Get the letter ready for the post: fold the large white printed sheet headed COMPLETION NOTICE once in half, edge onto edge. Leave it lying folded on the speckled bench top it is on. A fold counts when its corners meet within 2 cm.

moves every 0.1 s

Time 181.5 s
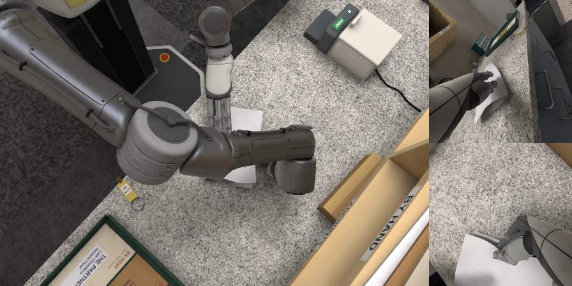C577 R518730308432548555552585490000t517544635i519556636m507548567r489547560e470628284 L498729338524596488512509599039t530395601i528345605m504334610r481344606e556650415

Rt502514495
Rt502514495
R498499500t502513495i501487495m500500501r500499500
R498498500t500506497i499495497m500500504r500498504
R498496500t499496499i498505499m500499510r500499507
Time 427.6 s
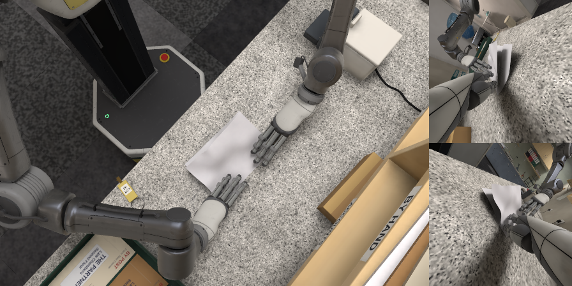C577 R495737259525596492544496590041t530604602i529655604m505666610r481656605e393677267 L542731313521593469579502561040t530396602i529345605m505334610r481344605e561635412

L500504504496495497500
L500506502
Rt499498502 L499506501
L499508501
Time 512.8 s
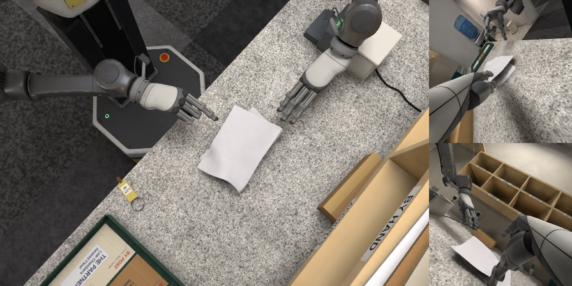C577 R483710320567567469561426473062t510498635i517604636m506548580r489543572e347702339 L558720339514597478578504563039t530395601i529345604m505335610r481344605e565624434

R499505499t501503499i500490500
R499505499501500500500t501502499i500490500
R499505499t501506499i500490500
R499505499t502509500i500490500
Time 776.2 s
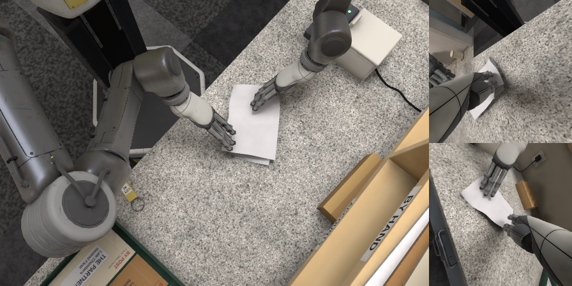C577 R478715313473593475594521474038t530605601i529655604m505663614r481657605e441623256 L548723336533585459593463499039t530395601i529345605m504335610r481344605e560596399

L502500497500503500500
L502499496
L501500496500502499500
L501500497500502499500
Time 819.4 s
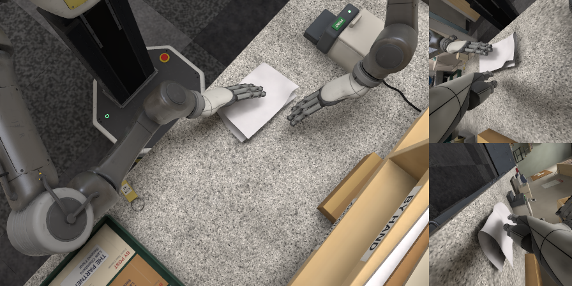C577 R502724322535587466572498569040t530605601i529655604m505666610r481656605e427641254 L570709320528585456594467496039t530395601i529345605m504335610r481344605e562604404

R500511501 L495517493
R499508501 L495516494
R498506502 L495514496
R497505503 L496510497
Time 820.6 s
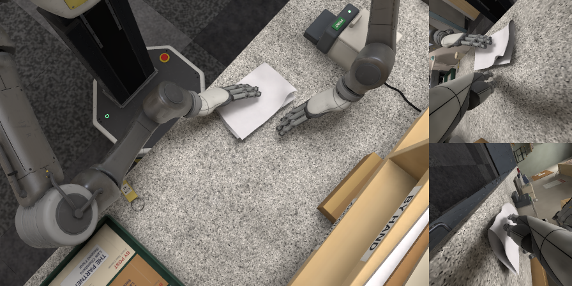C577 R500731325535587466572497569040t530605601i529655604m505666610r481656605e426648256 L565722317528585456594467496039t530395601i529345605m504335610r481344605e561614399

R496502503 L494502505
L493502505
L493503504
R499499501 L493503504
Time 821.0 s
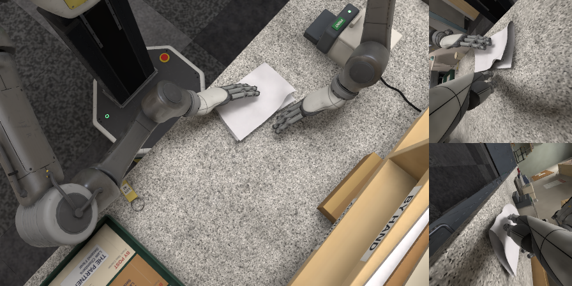C577 R499732325535587466572497569040t530605601i529655604m505666610r481656605e426649257 L562724318528585456594467496039t530395601i529345605m504335610r481344605e561614400

L493502504
L493501504500501500500
L494501503
L494502503
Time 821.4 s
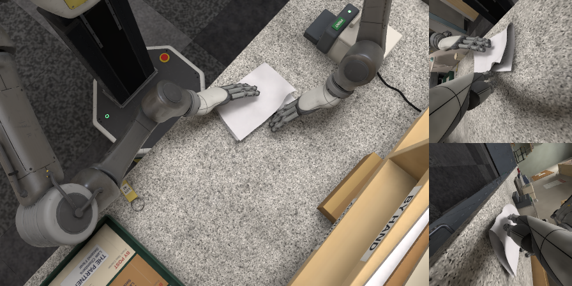C577 R499732326535587466572497569040t530605601i529655604m505666610r481656605e426649257 L560725320528585455594467495039t530395601i529345605m504335610r481344605e562614401

L494502503
L494501503
L495500503
L495500503
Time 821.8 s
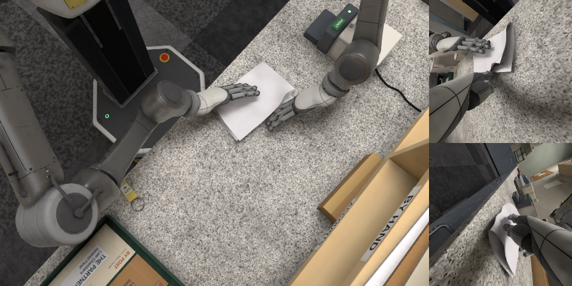C577 R499732326535587466572497569040t530605601i529655604m505666610r481656605e426649257 L558725321528585456594467495039t530395601i529345605m504335610r481344605e562614401

L495501503
L496501502
L497501502
hold
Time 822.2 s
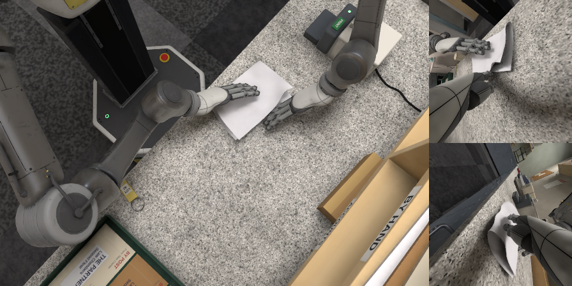C577 R499732326535587466572497569040t530605601i529655604m505666610r481656605e426649257 L557726321528585456594467495039t531395601i529345605m504335610r481344605e562615401

L498501501
L498501501
L498501501
hold
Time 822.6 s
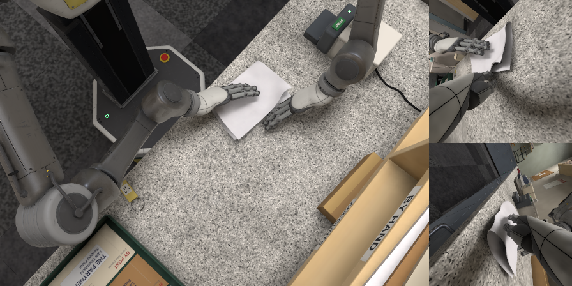C577 R499732326535587466572497569040t530605601i529655604m505666610r481656605e426649257 L556727322527585456594467495039t530395601i529345605m504335610r481344605e562615401

L499500500
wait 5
R499499500
hold
hold
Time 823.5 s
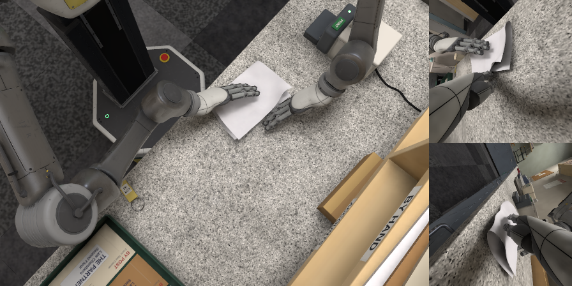C577 R499732325535587466572497569040t530605601i529655604m505666610r481656605e426649257 L557727321527585456594467495039t530395601i529345605m504335610r481344605e562615401

hold
R499494501 L501498499499501500500
R499488501 L502496497499502500500
R499486501 L503496496498503500500
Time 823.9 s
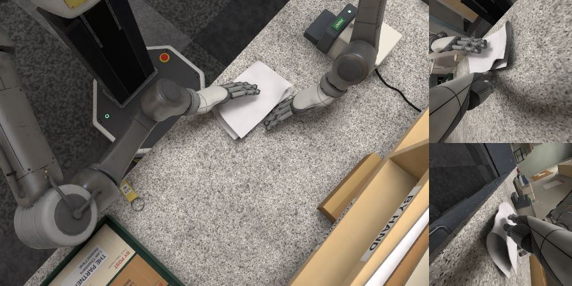C577 R499729326535587466572497569040t530605601i529655604m505666610r481656605e426647256 L557726320526585454594467494039t531395601i529345605m504335610r481344605e562616401

R499488500 L502496496498503500500
R499490501e505491498 L501497497498503500500
R498491502 L501497496
R495493506 L501497496499503500500
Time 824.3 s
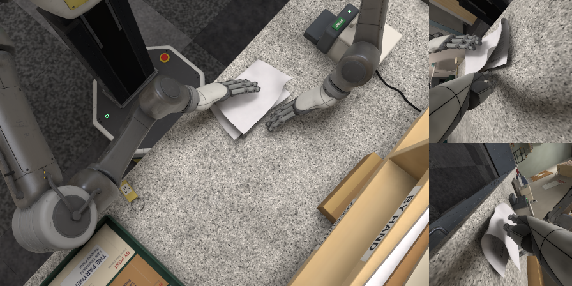C577 R499725326535587466572497569040t530605601i529655604m505666610r481656605e427644255 L558726318525584451594467491039t530395601i529345605m504335610r481344605e562617402

R493494508 L500496496499503500500
R493498509 L499497496499503500500
R493502508 L499497495500503499500
R495507506 L499498495500503499500
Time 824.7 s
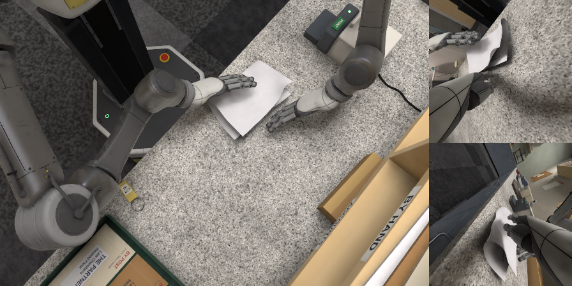C577 R496725329535587466572497569040t530605601i529655604m505666610r481656605e427646256 L558725316522583449593467486039t530395601i529345605m504335610r481344605e561617400

R496511504 L499498495500503500500
R497511503 L498498495500504500500
R498510503 L498498495500504500500
R498509502e501505503 L497498495500503500500
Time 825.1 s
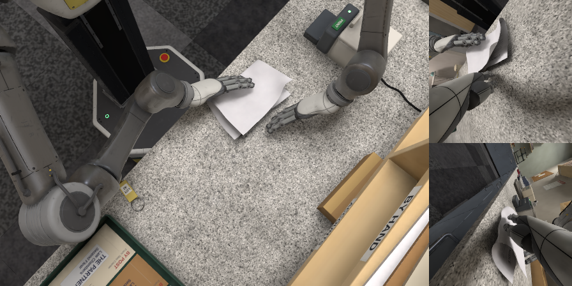C577 R495729330535587466572497569040t530605601i529655604m505666610r481656605e426650257 L558724314520583448593467482039t530395601i529345605m504335610r481344605e561618398

R498508501 L497498495500503500500
R499507501 L496498494500503500500
R499507501 L496498494500503500500
R499505500
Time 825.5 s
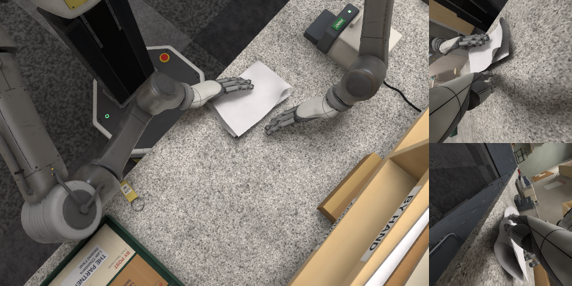C577 R495733331535587466572497569040t530605601i529655604m505666610r481656605e426652258 L557724311517583448592467477039t530395601i529345605m504335610r481344605e560619395

R499504500
R499503500
R499503501
R499502501
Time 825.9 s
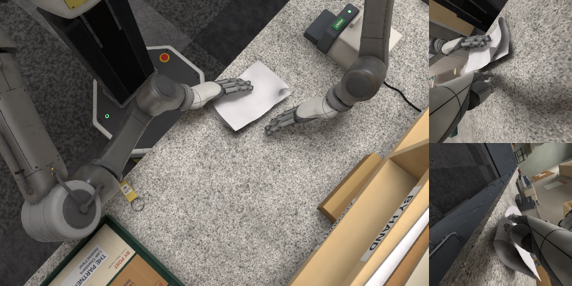C577 R495735330535587466572497569040t530605601i529655604m505666610r481656605e426653259 L557724311517583448592467477039t531395601i529345605m504335610r481344605e559619395

hold
R499500500
hold
hold
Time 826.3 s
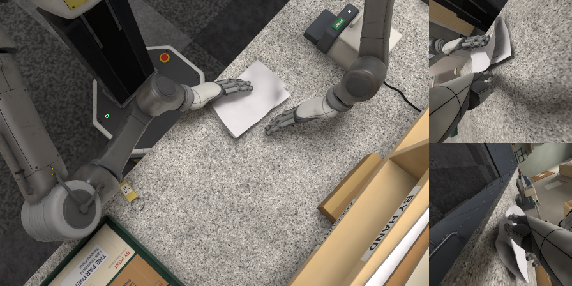C577 R495735330535587466572497569040t530605601i529655604m505666610r481656605e425654259 L557724311517583448592467477039t531395601i529345605m504335610r481344605e559619395

hold
hold
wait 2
L506495502502502499500
L514491503503503499500
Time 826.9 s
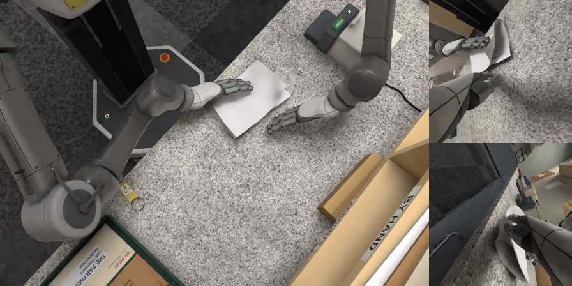C577 R495735330535587466572497569040t530605601i529655604m505666610r481656605e425654259 L559723312517584449591467475039t530395601i529345605m504335610r481344605e559618395

L517490504504504499500e496494490
L516491506505504498500
L514492509505505498500
L511495512505505498500
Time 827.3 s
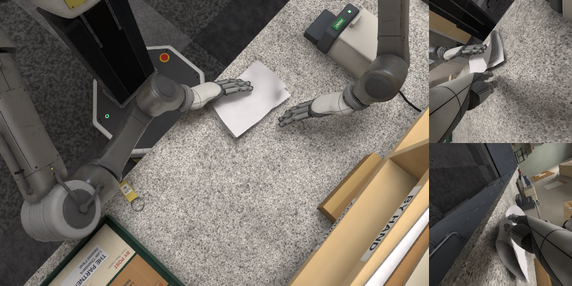C577 R495735330535587466572497569040t530605601i529655604m505666610r481656605e425654259 L565720315515587453589467467039t530395601i529345605m504335610r481344605e559615392

L510496513504506498500e500504499
L509497512504506498500e500507499
L504499511503504499500e500505499
L499499508e500501501
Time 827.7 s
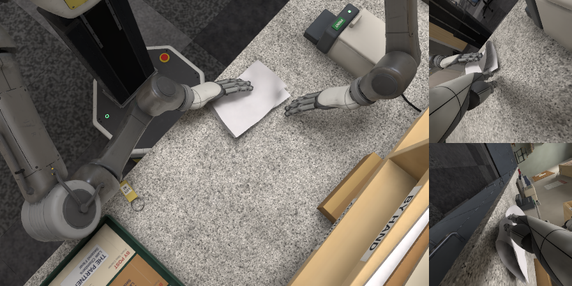C577 R495735330535587466572497569040t530605601i529655604m505666610r481656605e425654259 L568719320513589456585467459039t530395601i529345605m504335610r481344605e559615393

L494499508e502501503
L491499510
L490500511
L490500510
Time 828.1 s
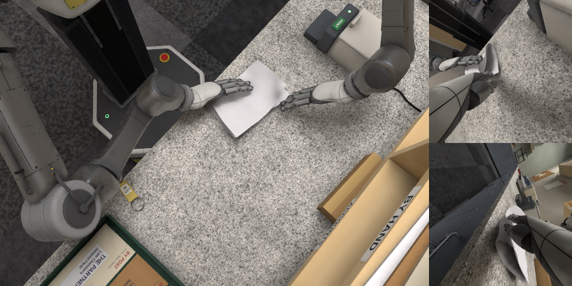C577 R495735330535587466572497569040t530605601i529655604m505666610r481656605e425654259 L565720323514589456585467460039t530395601i529345605m504335610r481344605e560613396

L491500509
L493500507
L495502505
L496503504
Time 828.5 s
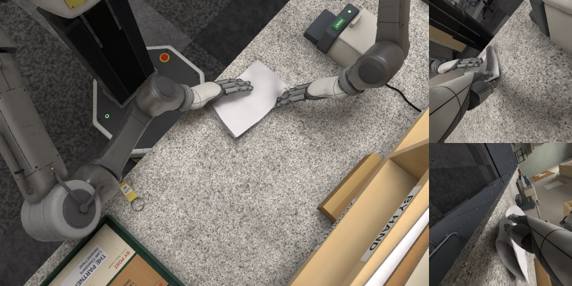C577 R495735330535587466572497569040t530605601i529655604m505666610r481656605e425654259 L563721326513589456585467460039t530395601i529345605m504335610r481344605e561612398

L497504503
L498505502
L498505502
L498505502
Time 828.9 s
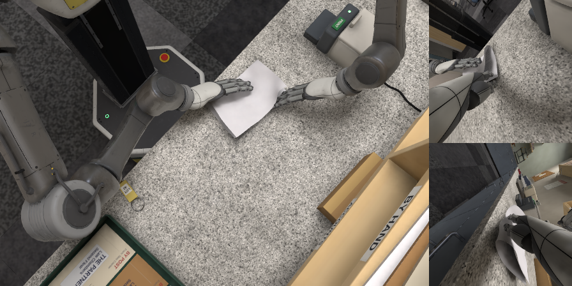C577 R495735330535587466572497569040t530605601i529655604m505666610r481656605e425654259 L562723327513589456585467460039t531395601i529345605m504335610r481344605e561613398

L498505501
L499505501
L499505501
L499504501
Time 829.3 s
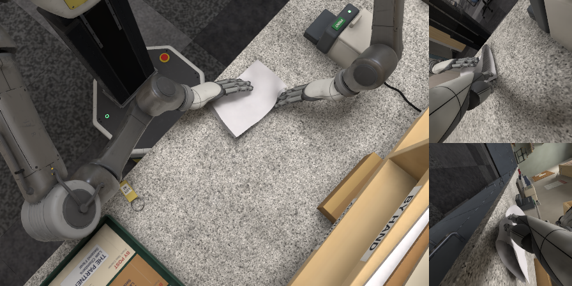C577 R495735330535587466572497569040t530605601i529655604m505666610r481656605e425654259 L562725327513589456586467460039t530395601i529345605m504335610r481344605e561615398

L499504500
L499503500
L498502500
L499502501
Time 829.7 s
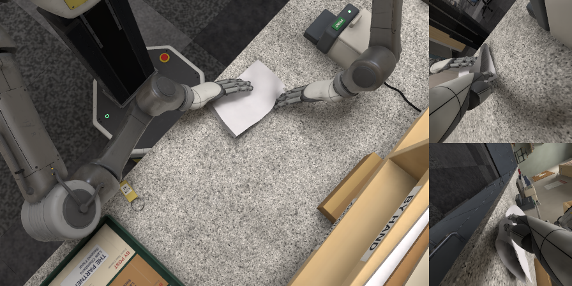C577 R495735330535587466572497569040t530605601i529655604m505666610r481656605e425654259 L562727327513589456585467460039t530395601i529345605m504335610r481344605e561617398

L499502501
L499501501
hold
hold
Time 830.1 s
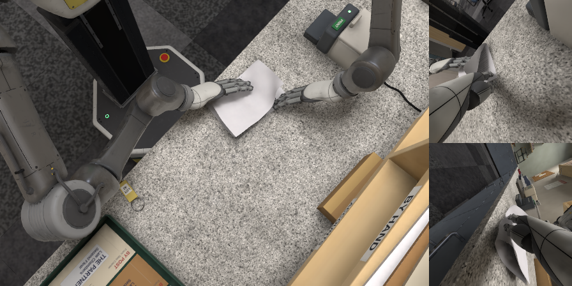C577 R495735330535587466572497569040t530605601i529655604m505666610r481656605e425654259 L562728327513589457586468460039t530395601i529345605m504334610r481344605e560618398

hold
Lm501500500
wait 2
R499498501
R499495501
R500492500
R500490500
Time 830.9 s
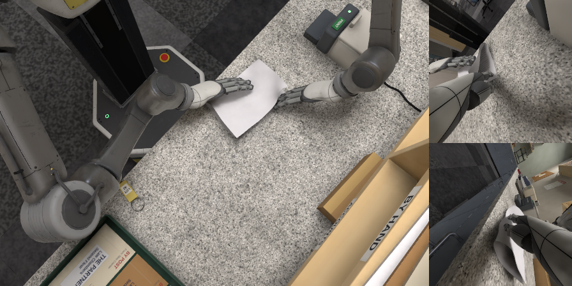C577 R495733330535587466572497569040t530605601i529655604m505666610r481656605e426653258 L562728327513589457586468460039t530395601i529345605m504334610r481344605e560618398

R500490501
R499490501e506491498
R500489501e506490498 Lm501500500
R501487502
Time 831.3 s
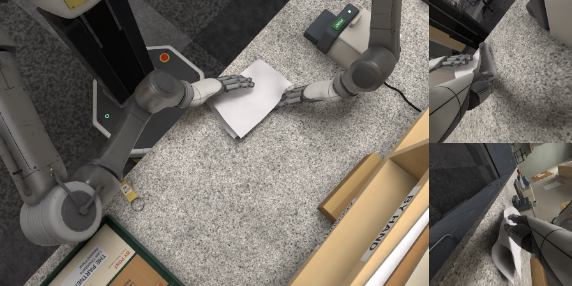C577 R496729331535587466572497569040t530605601i529655604m505666610r481656605e427649257 L562728327513589457586468460039t530395601i529345605m505334610r481344605e561618398

R503486502
R506485502
R509487501
R511492499
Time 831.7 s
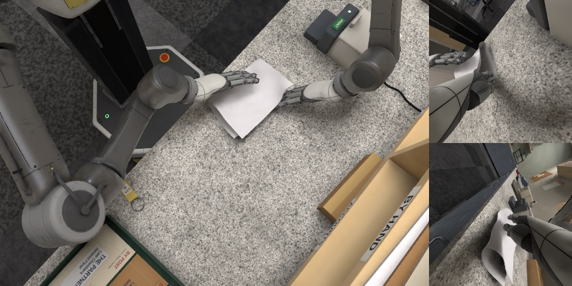C577 R499724331535587466572497569040t530605601i529655604m505666610r481656605e430645257 L562728327513589456586468460039t530395601i529345605m505334610r481344605e560618398

R513496495
R515498492
R511500494
R506502496
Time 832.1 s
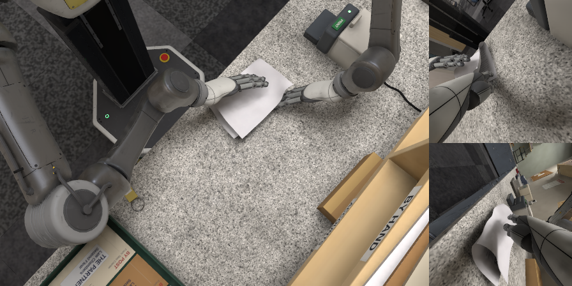C577 R504723329535587466572498569040t530605601i529655604m505666610r481656605e432643257 L562728327513589457586468460039t530395601i529345605m505334610r481344605e560618398

R501505499e502501501
R499508500
R499510500
R499510500
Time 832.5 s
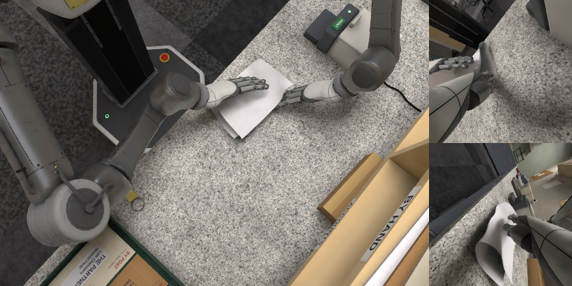C577 R505727328535587466572498569040t530605601i529655604m505666610r481656605e432645258 L562728327513589456586468460039t530395601i529345605m505334610r481344605e561618398

R499508501
R499506501 Lm500501501
R498504502
R498504502
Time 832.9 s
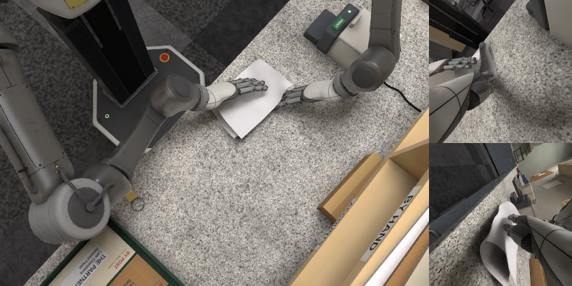C577 R504730328535587466572497569040t530605601i529655604m505666610r481656605e431648258 L562728327513589456586468460039t530395601i529345605m505334610r481344605e561618398

R498504502
R497503502
R497503502
R497503503
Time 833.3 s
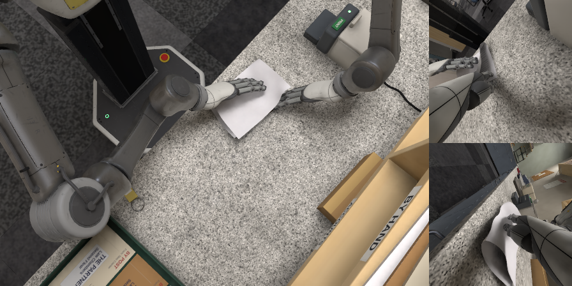C577 R504732329535587466572497569040t530605601i529655604m505666610r481656605e431650259 L562728327513589456586468460039t531395601i529345605m505334610r481344605e561618398

R497502503
R497502503
R497502504
R496502504
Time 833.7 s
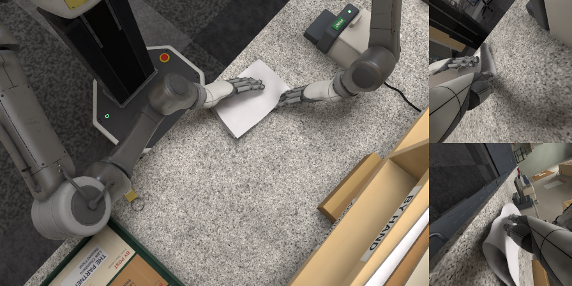C577 R503733331535587466572497569040t530605601i529655604m505666610r481656605e431651260 L562728327513589456586468460039t530395601i529345605m505334610r481344605e561618398

R496501504
R496501503
R497501503
R497502504e503500502
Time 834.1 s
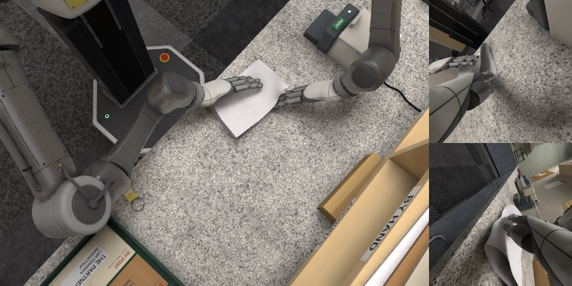C577 R502734332535587466572497569040t530605601i529655604m505666610r481656605e430653260 L562728327513589456586468460039t531395601i529345605m505334610r481344605e561618398

R496501504
R496501504
R496501504
R497500504 Lm501501501
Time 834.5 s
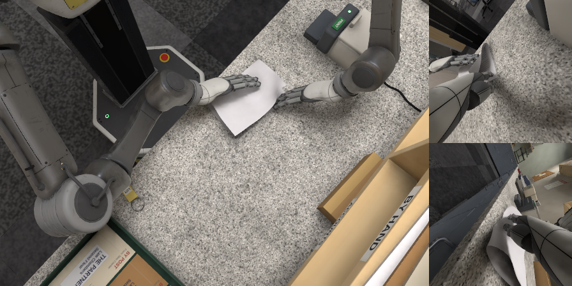C577 R500734333535587466572497569040t530605601i529655604m505666610r481656605e431653261 L562728327513589456586468460039t531395601i529345605m505334610r481344605e560618398

R496500504
R496500504
R497500503
hold
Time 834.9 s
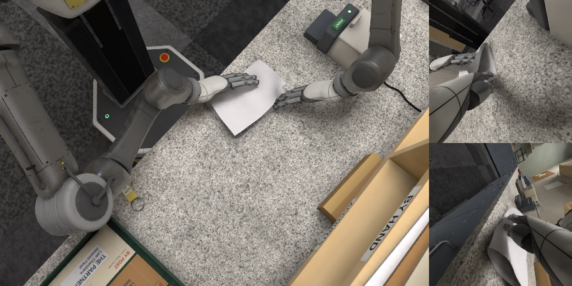C577 R499734335535587466572497569040t530605601i529655604m505666610r481656605e431654262 L562728327513589456586468460039t530395601i529345605m505335610r481344605e560618398

hold
R499499500
R499496500 L499500500
R499492500
R499490501 L499501500m500501502
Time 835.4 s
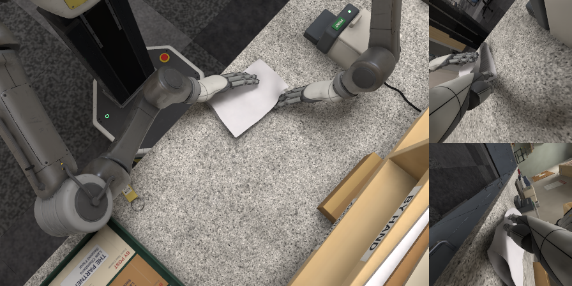C577 R499733334535587466572497569040t530605601i529655604m505666610r481656605e431654261 L562728327513589457586468460039t530395601i529345605m505334610r481344605e560618398

R500489501
R500489501 L499501501
R500488501 L499501501500500499500
R502487501e508489499
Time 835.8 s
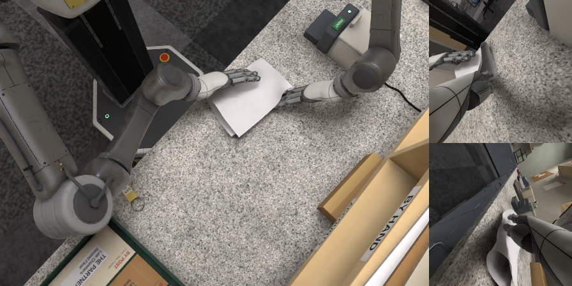C577 R500728335535587466572497569040t530605601i529655604m505666610r481656605e432651260 L562728327512590457586469459039t530395601i529345605m504334610r481344605e560618397

R504486502
R507486502 Lm502502502
R510487501
R513492498
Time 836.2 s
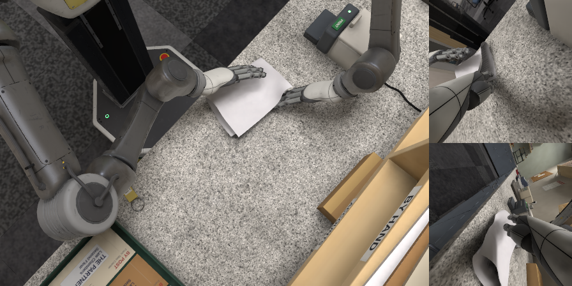C577 R503723335535587466572497569040t530605601i529655604m505666610r481656605e435646260 L562728327512590457586469459039t530395601i529345605m504334610r481344605e560618397

R514497497
R515499495 Lm503502502
R513499495
R508501496
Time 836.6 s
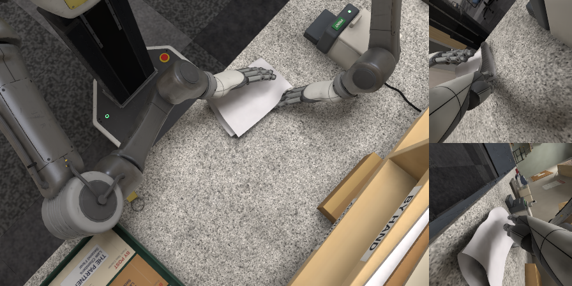C577 R509723333535587466572498569040t530605601i529655604m505666610r481656605e438644260 L562728327512590457586469459039t530395601i529345605m504334610r481344605e560618397

R503504498
R500507499 Li501500499
R499510500e500505502 Lm503502503
R499511500
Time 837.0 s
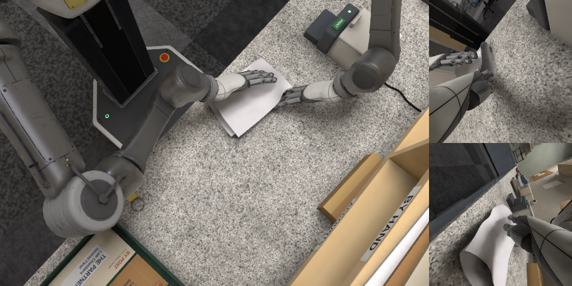C577 R510726333535587466572497569040t530605601i529655604m505666610r481656605e438646261 L562728327512590457586469459039t531395601i529345604m504334610r481344605e560618397

R499511500
R499510500 Li499500501
R499509501 Lm503503502
R499507500
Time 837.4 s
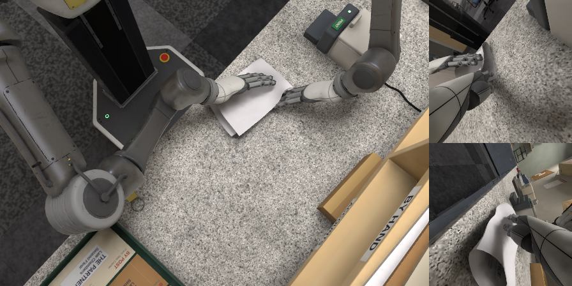C577 R510731333535587466572497569040t530605601i529655604m505666610r481656605e437649262 L562728327512590457586469459039t531395601i529345605m504334610r481344605e560618397

R499507500
R499507500 L500500500m503502503
R499506500
R499504500
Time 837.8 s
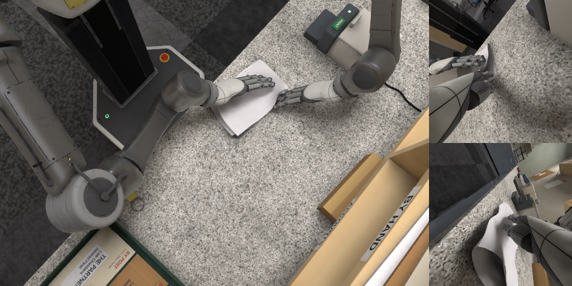C577 R510733332535587466572497569040t530605601i529655604m505666610r481656605e436652263 L562728327512590457586469459039t530395601i529345605m505334610r481344605e560618397

R499504501
R499504501
R499503500
R499502500
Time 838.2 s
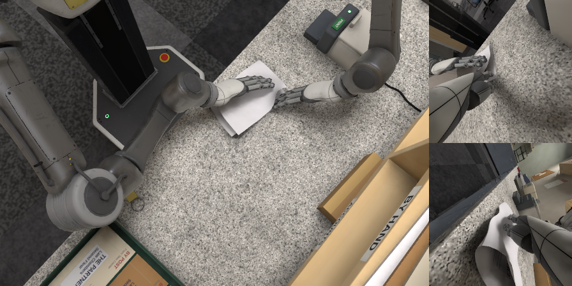C577 R510735333535587466572497569040t530605601i529655604m505666610r481656605e435653263 L562728327512590457586469459039t530395601i529345605m505334610r481344605e560618397

R499502500
R500502500
R500502500
hold
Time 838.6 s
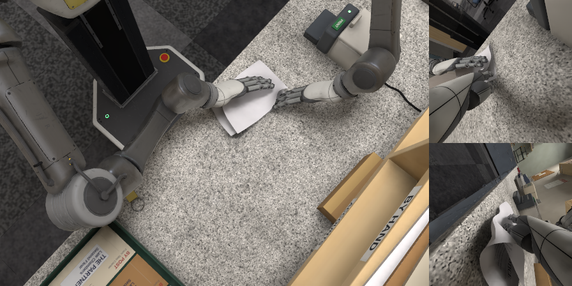C577 R510736332536587467572497569039t531605600i529655604m505666610r481656605e435654264 L562728327512590457586469459039t530395601i529345605m505334610r481344605e560618397

R499500501
R498500502
R497500503t500498502i500499500
R497500503 Lm502503502
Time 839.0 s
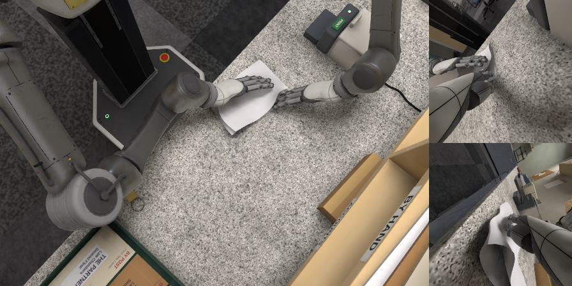C577 R510736333535587467572497569039t530605601i529655605m505666610r481656605e435654264 L562728327512590457586469459039t530395601i529345605m505334610r481344606e560618397

R497500504
R496500504e505498502
R496500503e504498501
R497500503
